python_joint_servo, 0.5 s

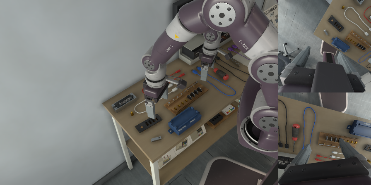R joints 0 19 39 114 -1 9 1, 338 -192 155, -1 0 -100, 0 100 0, 94. L joints 0 17 18 109 0 36 0, 413 187 275, 0 0 -100, 0 -100 0, 94. Torso joints 813. Base. Camera 139 665 940, 41 -55 -73, -86 -49 -11
right.servo_j([0.008, 0.336, 0.672, 1.989, -0.017, 0.149, 0.011])
right.gripper.move(0.094)
left.servo_j([-0.004, 0.296, 0.322, 1.900, -0.001, 0.625, 0.005])
left.gripper.move(0.094)
torso.move(0.813)
base.move(0.000, 0.000, 0.000)

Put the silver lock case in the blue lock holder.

right.servo_j([0.007, 0.334, 0.673, 1.991, -0.017, 0.148, 0.011])
left.servo_j([-0.003, 0.295, 0.323, 1.901, -0.001, 0.623, 0.004])
base.move(0.018, 0.024, -0.264)
